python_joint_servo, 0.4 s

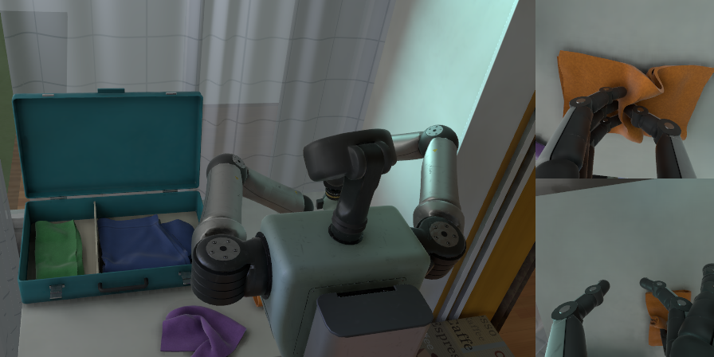R joints 105 32 -126 96 -68 1 -28, 564 -260 144, 8 -18 -98, -100 -1 -8, 43, tips 0 -31 145, 23 102 129, 0 30 147, -23 103 129. L joints 89 -10 -126 81 -56 5 -83, 449 -73 24, -1 2 -100, 7 -100 -2, 4, tips 0 7 142, 23 -6 144, 0 -15 146, -23 -7 144. Torso joints 783. Base. Camera -670 447 1320, 76 -28 -59, -26 -96 13
right.servo_j([1.832, 0.552, -2.199, 1.677, -1.184, 0.011, -0.489])
right.gripper.move(0.043)
right.move_thumb(0.000, -0.031, 0.145)
right.move_index(0.023, 0.102, 0.129)
right.move_middle(0.000, 0.030, 0.147)
right.move_ring(-0.023, 0.103, 0.129)
left.servo_j([1.558, -0.169, -2.192, 1.419, -0.978, 0.079, -1.454])
left.gripper.move(0.004)
left.move_thumb(0.000, 0.007, 0.142)
left.move_index(0.023, -0.006, 0.144)
left.move_middle(0.000, -0.015, 0.146)
left.move_ring(-0.023, -0.007, 0.144)
torso.move(0.783)
base.move(0.000, 0.000, 0.000)

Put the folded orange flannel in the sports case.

right.servo_j([1.832, 0.553, -2.199, 1.678, -1.184, 0.010, -0.489])
right.move_index(0.023, 0.103, 0.129)
right.move_middle(0.000, 0.029, 0.146)
left.servo_j([1.595, -0.148, -2.164, 1.465, -0.996, 0.086, -1.439])
left.gripper.move(0.000)
left.move_thumb(0.000, -0.012, 0.131)
left.move_index(0.023, 0.001, 0.140)
left.move_middle(0.000, 0.001, 0.140)
left.move_ring(-0.023, 0.000, 0.141)
